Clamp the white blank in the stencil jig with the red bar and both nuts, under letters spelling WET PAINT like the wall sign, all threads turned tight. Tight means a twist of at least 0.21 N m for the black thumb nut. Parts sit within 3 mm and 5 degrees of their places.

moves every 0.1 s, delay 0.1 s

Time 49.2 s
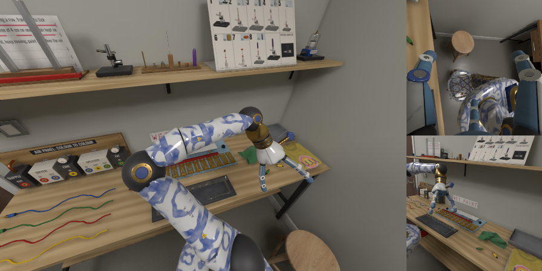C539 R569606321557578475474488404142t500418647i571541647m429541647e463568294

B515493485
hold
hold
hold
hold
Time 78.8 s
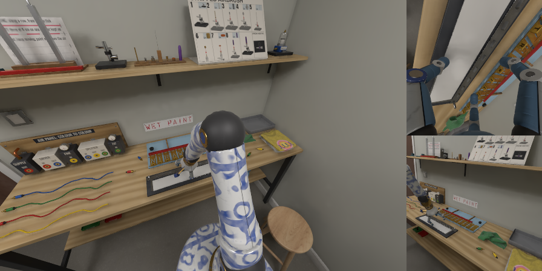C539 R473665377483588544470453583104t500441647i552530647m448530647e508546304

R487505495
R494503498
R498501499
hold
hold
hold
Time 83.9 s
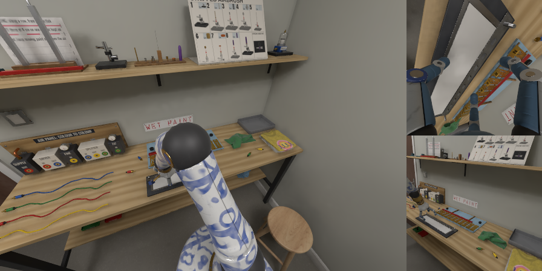C539 R449664367484588544470453583103t500441647i552530647m448530647e491548296

R536503511
R529506508
R521508506
R512507504
hold
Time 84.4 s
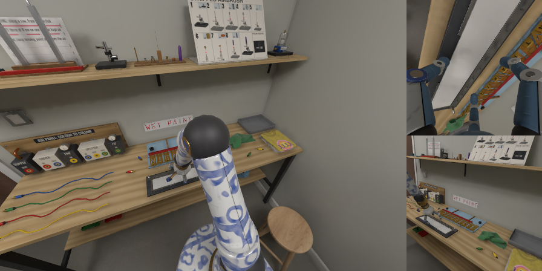C539 R467667372484588544470453583103t500441647i552530647m448530647e500547301

hold
hold
R500500500
R500502500
R500503501
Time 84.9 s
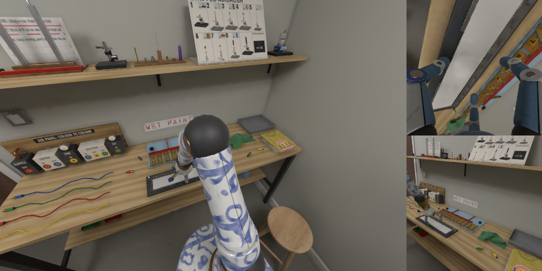C539 R468668373484588544470453583103t500441647i552530647m448530647e500547301

R499502502
R499501504
R498501505
R498500505
R498500505
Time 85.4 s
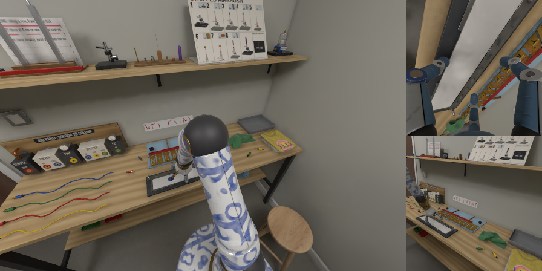C539 R468668374484589543470454584103t500441647i552530647m448530647e500548303

R498501505t500499499
R498501504
R498500504
R498500505
R499500505
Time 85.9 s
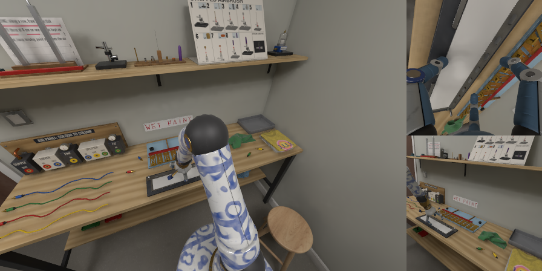C539 R466668376484589543470454584105t500439646i552530647m448530647e500549304

Rt500502501
Rt500503501
hold
hold
R499497502t500503501
R499492502501501501500t500502501i499499500m503499500
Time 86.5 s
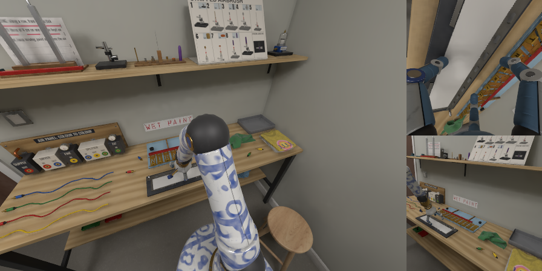C539 R466668377484589543470454584105t500439646i552530647m448530647e501549305

R499488504500506506500t500502500i494496500m507496500
R499486508500511511500i491494500m510494500
R499488514500513512500t500501500i490494500m510494500
R497491518500514511500i490494500m510494500
R496494521499514510500i490494500m511494500
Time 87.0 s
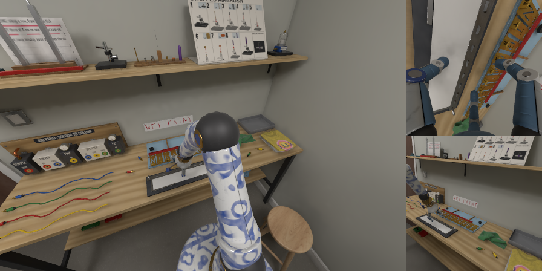C539 R466662382479586546492452587089t500440647i543525647m458524647e505547305

R496496524498514508500i489494500m511494500
R496497525496514507500i489494500m511494500
R495499525494514505500i489494500m511494500
R495501526492515504500i489494500m511494500
R495503525490515503500t500505500i494497500m504497500
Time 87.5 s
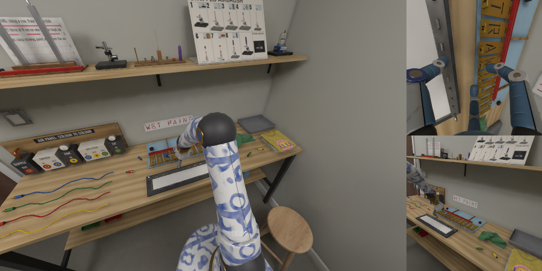C539 R463660395480587544522460589066t500440647i528516647m474515647e506552312

R496505523490515502500t500510500i495497498m504498498
R496507520490515502500t500505500i497498500m502499500
R496508516489515501500t500507500i496497500m504498500e494522521
R498510513489515500500t500510500
R499510509490516500500t500512500
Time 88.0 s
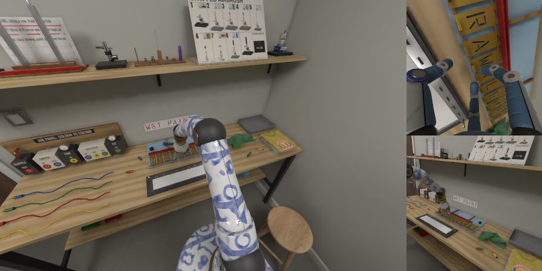C539 R461664406488595530549480585049t500449647i520512647m480512646e503563324

R498509506491515500500t500512500
R499505503495509500500t500512500i499500500
R500502501t500513500
R500500500500500500500t500513500
R500500500t500507500i499500500
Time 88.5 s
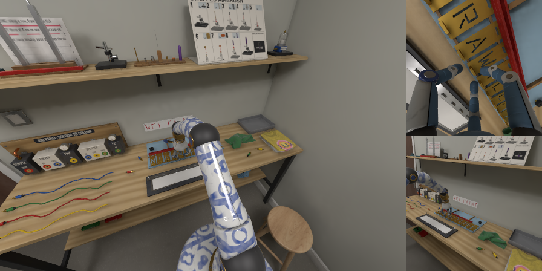C539 R461668408492597521563489577033t500469647i519511647m481511646e499571329

Rt500503498i495497498m505497498
Rt500503500i501500500m500500501
Rt500502500i499499500m501499500
Rt500505499i496498498m504498498
Rt500502500i501501500m499501500
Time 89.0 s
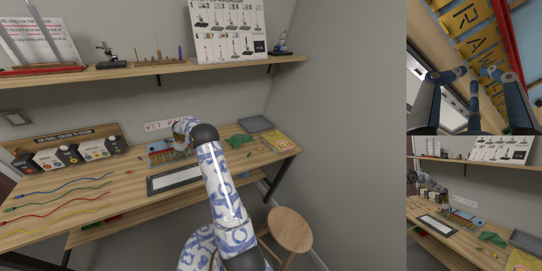C539 R461668408492598521563489577026t500476647i517510646m483510646e499571329

Rt500502501
Rt500501501
R501504499499499500500i502501501m498501501
R502508499
R502510500
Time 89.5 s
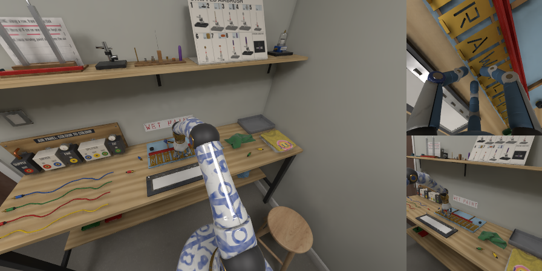C539 R461668408492598520562489577026t500479647i518510646m482511646e499571330

R501511499t500503500i498499500m502498500
R500509500t500506500i496498500m504497500
R500506500m505497500
R500503500t500506500i496497500m505498500
Rt500506500i496497500m505497500
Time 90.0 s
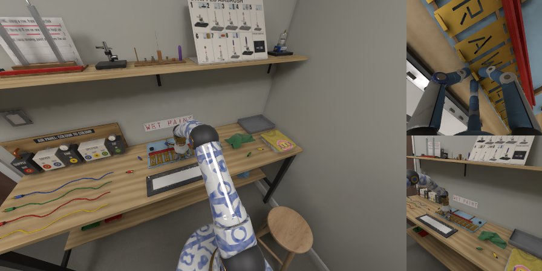C539 R462673407492598520562490578019t500484647i516509647m485509647e499573331

Rt500506500i496497500m505497500
Rt500506500i495498500m505497500
Rt500501500i499500500m505497500
Rt500503498i496498498m504498498
Rt500506496i491494494m507497495
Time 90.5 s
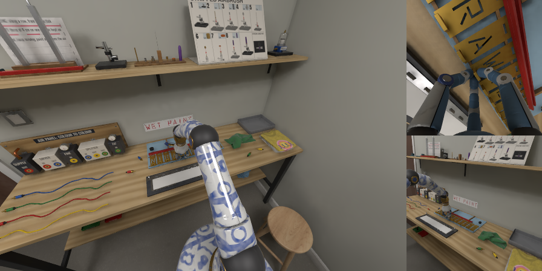C539 R461674407492598520562489578008t500490647i513508648m491505648e499573331

Rt500509495i487492492m510496493
hold
Ri488492493m508498496
Rt500506497m509496495
R501499498i489492493
R502499495
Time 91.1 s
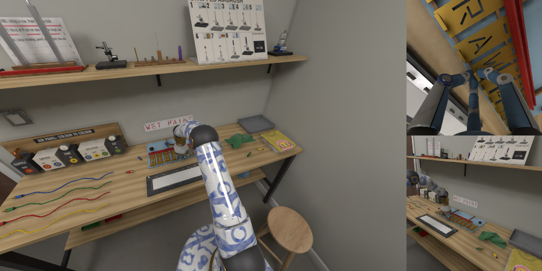C539 R462674407492598520562490578003t500492646i511507647m493503645e499574331

R503497493
R502494493
R501487494
R499479495501500500500
R495475485506500503500
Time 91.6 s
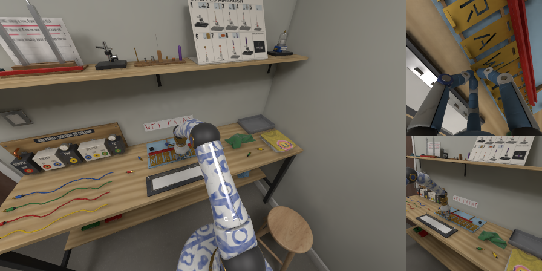C539 R462671404492598520562489578003t500492646i511507646m493502645e500569329

R489475473512500506500
R484482462514500507500
R481492457513500508500
R481498457511499507500
R481499456508499506500
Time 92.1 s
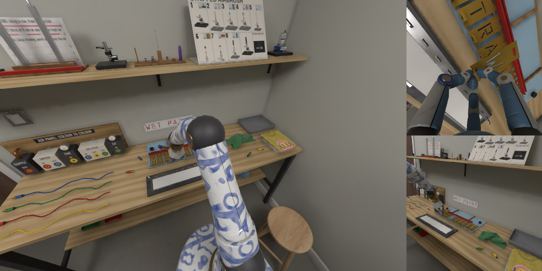C539 R456661392483592537563481575003t500492646i511507646m493502645e499553311

R479500456503500504500
R479500457498500501500
R479501458493500498500
R479503459490500496500
R481508462488500494500i488492493
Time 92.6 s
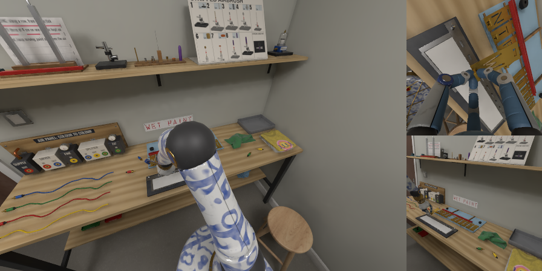C539 R443661365477588541564482575003t500492646i511507646m493502645e492547294

R483512467486500491500
R487515477486500490500
R491516487487500490500
R496511494492500494500
R498505498
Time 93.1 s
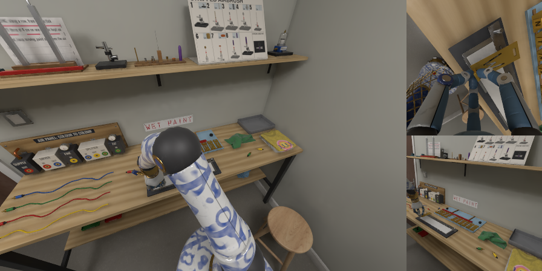C539 R436667350490597521562490578003t500492646i511507646m493502645e484551296

hold
hold
R501500500
hold
hold
